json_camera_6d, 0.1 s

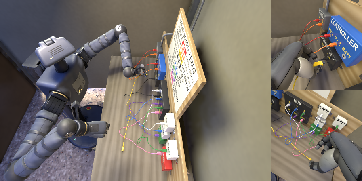R -180 193 770, -6 33 94, 100 -4 8, 24, tips 15 20 125, 15 74 125, 7 43 74, -10 40 66, -21 39 60. L 78 -128 1168, 60 44 66, 1 83 -56, 1, tips 16 -37 123, 16 -59 124, 6 -45 62, -10 -43 56, -22 -42 51. Base. Camera 1116, 5 -56 -83
{"right": {"position": [-0.180, 0.193, 0.770], "rotation": [-0.060, -0.944, 0.324, 0.996, -0.036, 0.078], "gripper": 0.024, "thumb": [0.015, 0.020, 0.125], "index": [0.015, 0.074, 0.125], "middle": [0.007, 0.043, 0.074], "ring": [-0.010, 0.040, 0.066], "little": [-0.021, 0.039, 0.060]}, "left": {"position": [0.078, -0.128, 1.168], "rotation": [0.798, -0.344, -0.494, 0.009, 0.827, -0.562], "gripper": 0.001, "thumb": [0.016, -0.037, 0.123], "index": [0.016, -0.059, 0.124], "middle": [0.006, -0.045, 0.062], "ring": [-0.010, -0.043, 0.056], "little": [-0.022, -0.042, 0.051]}, "base": [0.000, 0.000, 0.000]}

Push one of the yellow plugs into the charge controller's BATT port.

{"right": {"position": [-0.180, 0.194, 0.770], "rotation": [-0.060, -0.944, 0.324, 0.996, -0.036, 0.079], "gripper": 0.023, "thumb": [0.015, 0.020, 0.125], "index": [0.015, 0.073, 0.125], "middle": [0.007, 0.043, 0.075], "ring": [-0.010, 0.040, 0.066], "little": [-0.021, 0.039, 0.060]}, "left": {"position": [0.121, -0.133, 1.185], "rotation": [0.794, -0.376, -0.477, 0.060, 0.831, -0.553], "gripper": 0.000, "thumb": [0.019, -0.064, 0.111], "index": [0.022, -0.031, 0.110], "middle": [0.006, -0.046, 0.062], "ring": [-0.010, -0.044, 0.056], "little": [-0.021, -0.041, 0.052]}, "base": [0.000, 0.000, 0.000]}
